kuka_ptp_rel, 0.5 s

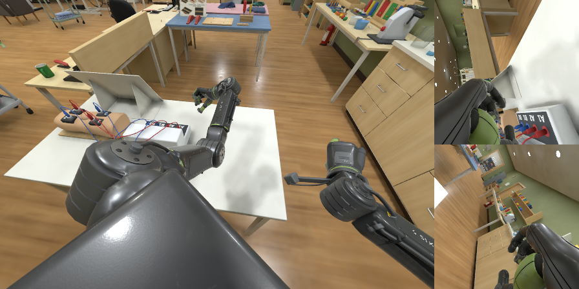R joints 65 27 -83 122 -1 -87 55, 509 -24 251, 60 -17 -78, 75 46 48, 18, tips 17 24 107, 17 70 107, 6 44 74, -10 41 65, -21 39 60. L joints 43 9 26 67 -68 -95 5, 430 561 164, -71 29 -64, -42 -91 5, 18, tips 17 -24 106, 17 -70 107, 6 -43 74, -10 -40 66, -21 -39 60. Torso joints 469. Base. Head 45 52. Camera 77 54 650, 43 44 -79, 71 -71 0

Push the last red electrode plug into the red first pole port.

R: PTP_REL {A1 0.04, A2 0.02, A3 0.03, A4 0.05, A5 0.06, A6 -0.03, A7 -0.02}
R: GRIP(18.6)
L: PTP_REL {A1 1.21, A2 -1.51, A3 1.16, A4 2.53, A5 0.53, A6 1.42, A7 -2.81}
L: GRIP(17.9)
